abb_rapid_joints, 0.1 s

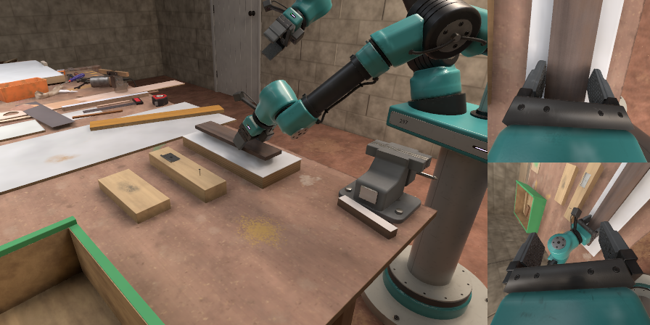R joints 0 19 108 73 -10 134, 643 -288 344, 81 3 -58, -38 -73 -57, 94. L joints -20 76 67 -148 -25 -84, 733 -257 81, 17 -60 -78, -96 -27 0, 69. Camera 1158 551 471, -40 -79 -46, -89 46 -1
T_ROB_R: MoveAbsJ [0.2,19.0,108.2,72.9,-10.2,134.0], vmax, fine, tool0;
T_ROB_R: g_MoveTo 94.0;
T_ROB_L: MoveAbsJ [-20.0,76.0,67.4,-148.2,-24.6,-84.1], vmax, fine, tool0;
T_ROB_L: g_MoveTo 69.3;

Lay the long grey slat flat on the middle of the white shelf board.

T_ROB_L: MoveAbsJ [-20.0,76.4,67.0,-147.3,-25.2,-85.1], vmax, fine, tool0;
T_ROB_L: g_MoveTo 59.7;
